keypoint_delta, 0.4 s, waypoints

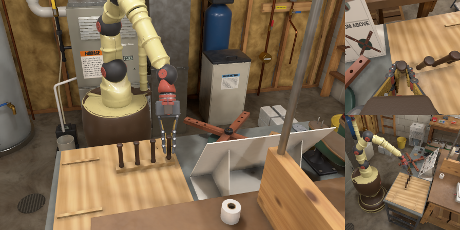R -6 714 934, 4 85 -53, -100 0 -7, 15. Base. Camera 793, 1 52 85, 100 -1 0

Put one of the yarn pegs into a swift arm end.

R539455507507501504519501498 B500500500
